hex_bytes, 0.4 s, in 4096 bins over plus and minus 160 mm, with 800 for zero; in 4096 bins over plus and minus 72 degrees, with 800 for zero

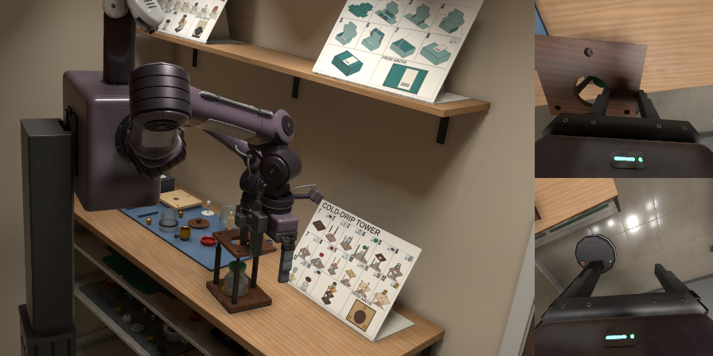R 62 581 1131, 0 100 0, 46 0 -89, 110. L 22 801 1638, 1 100 0, 50 0 -87, 49. Base. Camera 997, 3 33 94, 100 -10 0

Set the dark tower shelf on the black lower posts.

8008008008008008000007FB807860800800800A63800800800
